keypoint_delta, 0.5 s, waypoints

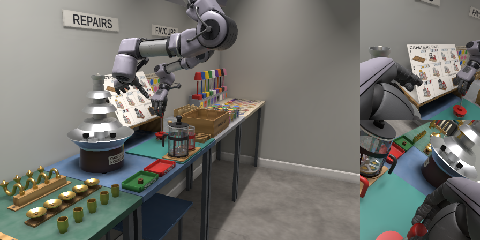R -99 342 1612, 3 100 -1, -44 1 -90, 14, tips 13 32 124, 22 61 124, 5 63 124, -12 43 56, -28 40 51. L -166 152 1150, 38 68 63, 69 25 -68, 96, tips 15 10 124, 26 -103 125, 5 -104 125, -16 -104 121, -39 -101 104. Base. Camera 513, 0 23 97, 100 -1 0

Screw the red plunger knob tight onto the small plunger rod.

R504505498499500466489500525t509540479i498479491m500479489r500500500l500499501 L500500499500499500500500500t500500500i500498500m500500500r500500500l499500500 B500500500
